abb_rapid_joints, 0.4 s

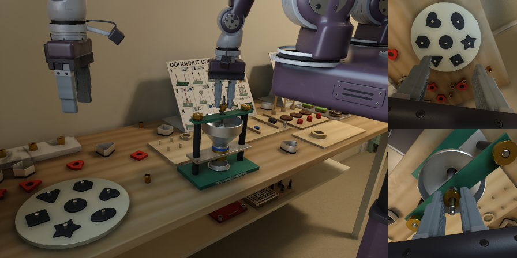R joints -46 29 34 93 0 23 90, 326 83 224, 0 0 -100, 70 72 0, 24. L joints 40 33 24 81 0 42 1, 404 476 290, 0 0 -100, -65 76 0, 60. Torso joints 881. Base. Camera -169 740 480, 63 -68 -38, -72 -69 3
T_ROB_R: MoveAbsJ [-45.7,29.5,34.1,92.6,-0.1,23.5,90.0], vmax, fine, tool0;
T_ROB_R: g_MoveTo 24.2;
T_ROB_L: MoveAbsJ [39.7,33.1,24.1,81.0,-0.4,41.7,0.7], vmax, fine, tool0;
T_ROB_L: g_MoveTo 60.0;
Set_torso [880.6];
Set_base [0.0,0.0,0.0];

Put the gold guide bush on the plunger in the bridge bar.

T_ROB_R: MoveAbsJ [-45.6,30.7,34.4,91.9,-0.1,22.7,89.9], vmax, fine, tool0;
T_ROB_R: g_MoveTo 14.4;
